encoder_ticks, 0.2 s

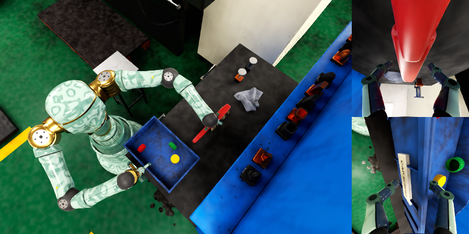R joints 74 28 -66 101 83 -79 -23, 414 23 871, 0 48 -88, 0 88 48, 33, tips 0 -23 97, 0 22 96. L joints 111 50 -121 63 78 -82 14, 493 436 879, 1 49 -87, -100 1 0, 52, tips 0 32 96, 0 -31 96. Torso joints 287. Camera 582 44 1822, -24 26 -94, 73 68 0
2894,2366,1300,3194,2997,1147,1783,33,0,-23,97,0,22,96,3308,2615,675,2759,2933,1120,2202,52,0,32,96,0,-31,96,287

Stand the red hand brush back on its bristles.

2919,2361,1315,3197,3017,1123,1796,34,0,-23,97,0,22,97,3338,2615,685,2767,2934,1085,2192,52,0,32,96,0,-32,96,287
